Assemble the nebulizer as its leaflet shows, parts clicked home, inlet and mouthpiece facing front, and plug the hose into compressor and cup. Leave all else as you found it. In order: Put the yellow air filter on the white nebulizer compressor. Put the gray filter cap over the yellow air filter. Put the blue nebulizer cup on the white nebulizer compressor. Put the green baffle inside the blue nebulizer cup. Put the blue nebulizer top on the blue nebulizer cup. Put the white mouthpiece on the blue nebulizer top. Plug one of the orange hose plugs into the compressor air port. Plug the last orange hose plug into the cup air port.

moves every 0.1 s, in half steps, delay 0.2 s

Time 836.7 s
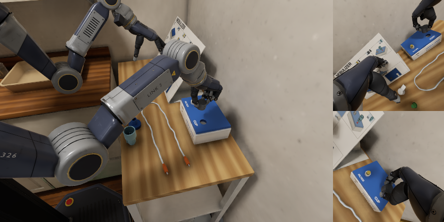C544 R528601372499600500583501556021t516528624i524562624m506567625r490543556l478542551e456569303 L481583418500600501401500483096t515512623i521394624m504394625r487393622l472396602e410583382

R494524554
R497524528
R499518509
hold
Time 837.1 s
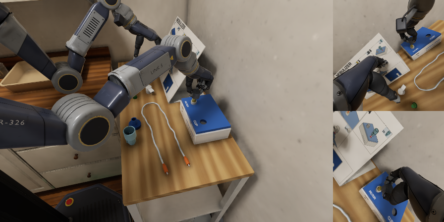C544 R526605388499600500583501556021t516528624i524562624m506566625r490543556l478542551e458562311 L481583418500600500401500483096t515512623i521394624m504394625r487393622l472396602e410583382

hold
hold
hold
hold
hold
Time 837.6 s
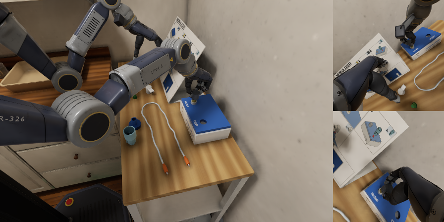C544 R526607388499600500583500556021t516528624i524562624m506566625r490543556l478542551e457562311 L481583418500600500401500483096t515512623i521394624m504394625r487393622l472396602e410583382

hold
R496508499499500496500t502534486i497486496m499480491
R492514502498500492500t502535485i497486495
R492518502m499479490
R497518499499500496500
R499518498
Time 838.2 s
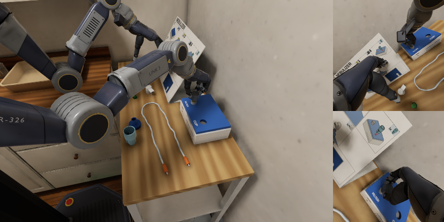C544 R526609389503600499583498556021t515528624i523562625m505566625r490543556l478542551e456563311 L481583418500600500401500483096t515512623i521394624m504394625r487393622l472396602e410583382

R497518499
R497518499
R497520499
R497526497
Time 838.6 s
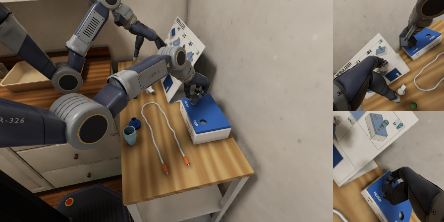C544 R526612389504600499582497556021t515528624i523561624m504566625r490543556l478542551e456563311 L481583417500600500401500483096t515512623i521394624m504394625r487393622l472396602e410583382

R497530497499500503500
R497532497
Rt505536484i498486495m501482493
R496524495
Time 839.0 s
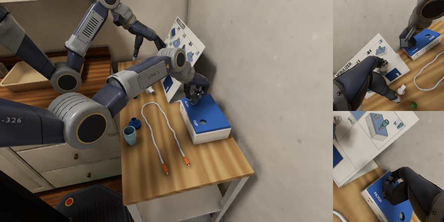C544 R526613389504600500582497557020t515528624i523560624m504566624r490543556l478542551e456563311 L481583417500600501401500483096t515512623i521394624m504394625r487393622l472396602e410583382

R496520495
R497518497
R497516497
R495514497
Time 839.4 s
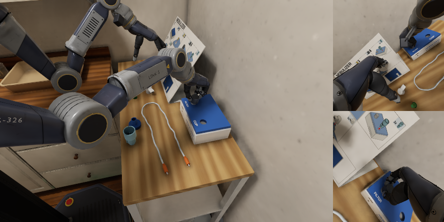C544 R526613389504600499582497557020t516528624i523561624m504566625r490543556l478542551e456563311 L481583417500600501401500483096t515512623i521394624m504394625r487393622l472396602e410583382

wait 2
R497510497
R497504497
R497498497
R497494499
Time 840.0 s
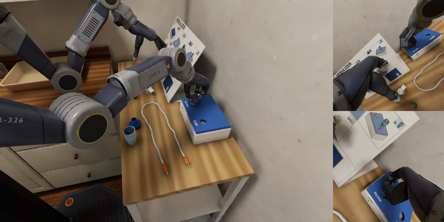C544 R526612389504600499582498557020t516529624i523561624m504567625r490543556l478542551e456563311 L481583417500600500401500483096t515512623i521394624m504394625r487393622l472396602e410583382

R497494499t502534485i498484494m501480491
hold
hold
hold
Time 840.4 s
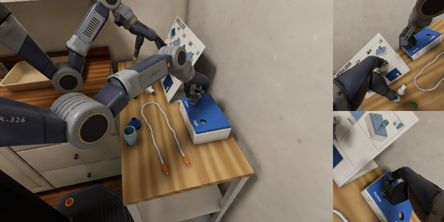C544 R526611389503600499582498557020t517529624i524561624m504567625r490543556l478542551e456563311 L481583418500600500401500483096t515512623i521394624m504394625r487393622l472396602e410583382

R497502499499500496500
R496502499499500490500
R494502500498500488500
R494502500499500490500
